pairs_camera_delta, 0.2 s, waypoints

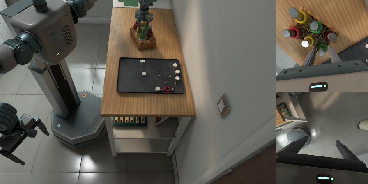R -432 228 795, -4 59 81, -45 71 -54, 128. L 40 -475 1512, -3 59 80, 88 39 -25, 52. Base. Camera 1941, 4 -59 -80

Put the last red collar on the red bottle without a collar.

R: position x=+0 y=+0 z=+0 rotation rx=+0.0 ry=+0.0 rz=+0.0 | L: position x=+0 y=-4 z=-6 rotation rx=-0.1 ry=+0.1 rz=+0.0 | base forward=+0 left=+0 turn_left=+0.0
